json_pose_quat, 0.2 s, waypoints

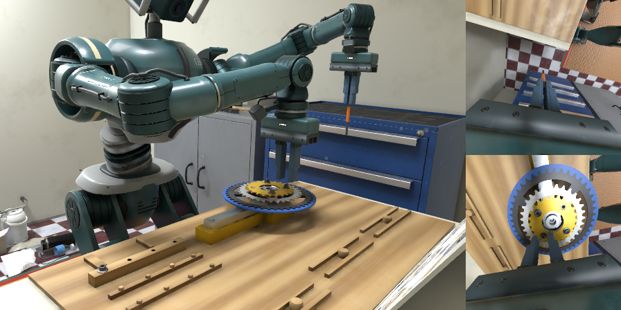R 441 18 97, 1 0 -100, -100 1 -1, 19. L 408 346 233, 0 0 -100, -100 -3 0, 4. Base. Camera 875 -647 321, -64 73 -23, 75 67 4
{"right": {"position": [0.441, 0.018, 0.097], "rotation": [0.002, -0.705, 0.710, -0.002], "gripper": 0.019}, "left": {"position": [0.408, 0.346, 0.233], "rotation": [0.002, 0.716, -0.698, 0.000], "gripper": 0.004}, "base": [0.000, 0.000, 0.000]}

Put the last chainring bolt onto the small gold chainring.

{"right": {"position": [0.437, -0.023, 0.101], "rotation": [0.003, -0.769, 0.639, -0.002]}, "left": {"gripper": 0.000}}
